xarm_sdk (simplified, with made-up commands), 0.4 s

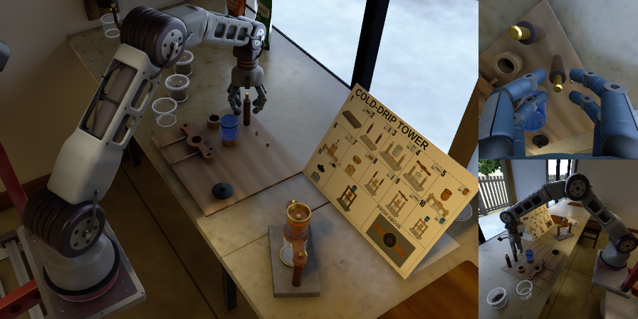R 926 258 98, 0 0 -100, 85 -52 0, 31, tips 19 -24 147, 18 24 146, -18 24 146, -18 -24 147. Base. Camera 279 -761 1089, 36 60 -71, 85 -52 0
arm.set_servo_cartesian([926.2, 258.5, 97.9, 179.8, 0.2, 58.4])
arm.set_gripper_position(210)
arm.move_thumb(18.8, -23.6, 146.5)
arm.move_index(18.4, 23.5, 146.1)
arm.move_middle(-18.4, 23.8, 146.3)
arm.move_ring(-18.4, -23.8, 146.7)
base.move(0.0, 0.0, 0.0)

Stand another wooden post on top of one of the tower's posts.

arm.set_servo_cartesian([926.5, 258.1, 92.0, 179.8, 0.1, 58.4])
arm.set_gripper_position(98)
arm.move_thumb(18.8, -14.4, 146.6)
arm.move_index(18.4, 16.5, 146.2)
arm.move_middle(-18.4, 16.8, 146.3)
arm.move_ring(-18.4, -13.5, 146.8)
base.move(0.0, -0.2, 0.0)
